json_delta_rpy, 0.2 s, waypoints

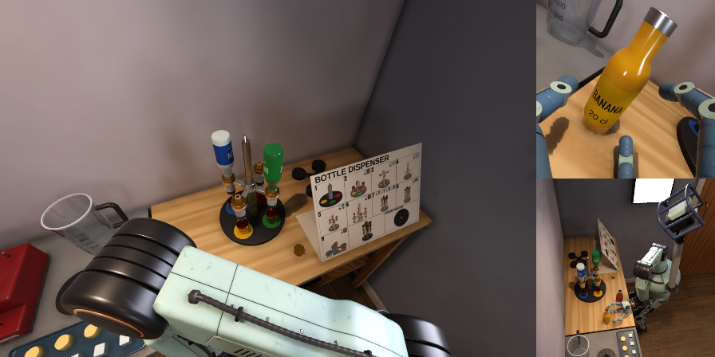R 375 328 71, 96 21 -16, 22 -98 1, 93, tips 0 -65 147, 42 25 146, -42 25 147. Base. Camera 45 179 712, 63 -26 -73, -39 -92 0

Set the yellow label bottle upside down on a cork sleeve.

{"arm": {"position": {"x": 22.9, "y": 5.6, "z": -4.0}, "rotation": {"roll": 0.0, "pitch": 0.2, "yaw": 0.3}, "grip": 0.66, "thumb": {"thumb_x": 0.0, "thumb_y": -0.4, "thumb_z": -0.1}, "index": {"index_x": -0.4, "index_y": 0.3, "index_z": -0.7}, "middle": {"middle_x": 0.5, "middle_y": 0.9, "middle_z": 0.2}}}
